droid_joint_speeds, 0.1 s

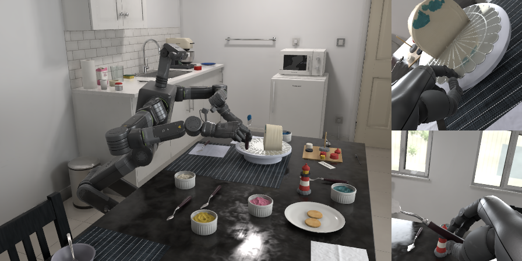R joints 124 112 -103 122 51 -24 66, 488 -484 214, 72 26 -65, 68 -44 58, 9, tips 16 35 124, 24 58 125, 6 59 125, -10 43 56, -22 42 51. L joints 101 19 -87 116 53 -83 76, 465 -48 74, 1 0 -100, -93 38 -1, 0, tips 33 -78 95, 29 -109 122, 6 -40 64, -10 -38 59, -22 -38 54. Torso joints 148. Base. Camera 363 -1831 664, -6 95 -29, 100 5 -2

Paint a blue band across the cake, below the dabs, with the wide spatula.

[0.49, -0.66, -0.71, 0.03, -1.35, -0.12, 1.19, 1.00, 0.000, 0.000, 0.000, 0.000, 0.000, 0.000, 0.000, 0.000, 0.000, 0.000, 0.000, 0.000, 0.000, 0.000, 0.000, 0.00, 0.00, 0.00, 0.00, 0.00, 0.00, 0.00, 1.00, 0.000, 0.000, 0.000, 0.000, 0.000, 0.000, 0.000, 0.000, 0.000, 0.000, 0.000, 0.000, 0.000, 0.000, 0.000, 0.000, 0.000, 0.000, 0.00]
